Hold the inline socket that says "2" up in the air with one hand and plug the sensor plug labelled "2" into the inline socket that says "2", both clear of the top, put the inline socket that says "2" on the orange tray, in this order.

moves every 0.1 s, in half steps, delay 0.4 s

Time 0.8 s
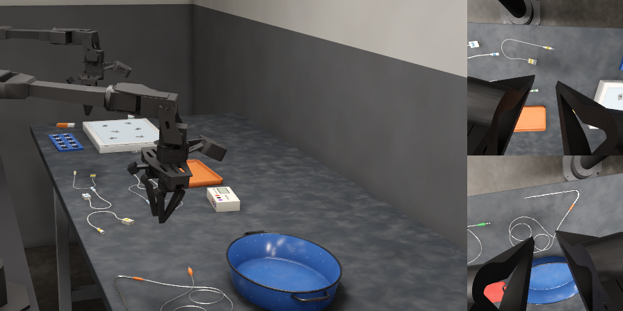C516 R468625586497600500451499587030 L402621783499600500493500600030

R493518644501470496500 L547516501499538494500
R496524645501470494500 L549522501499538494500
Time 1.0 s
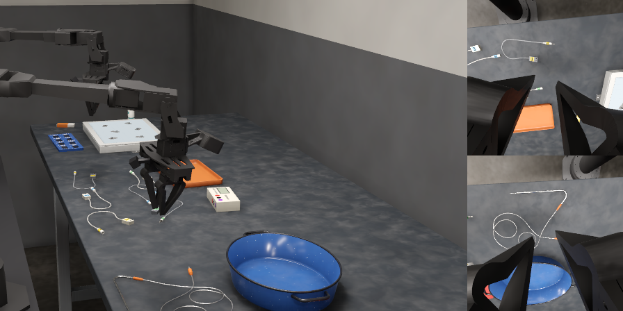C516 R467625598498600500444499583030 L406622783498600500505500600030

R496528647503470493500 L549526501499538494500
R496530647503472493500 L551528502499538494500
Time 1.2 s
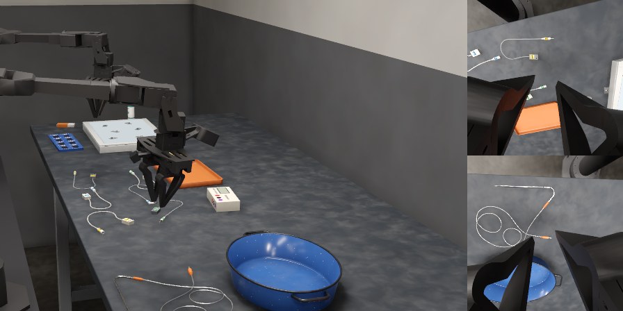C516 R465626609498600499438499579030 L409624783499600500516500599030

R498528649503472495500 L551530502499538494500
R500528649503472495500 L551528502499538494500
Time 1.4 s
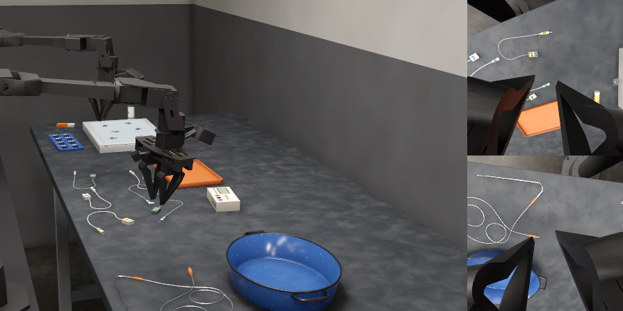C516 R464629620498600499432499573030 L412627783498600500527500596030

R500526649503472495500 L551528502498538492500
R498528649503472495500 L551528502498538492500
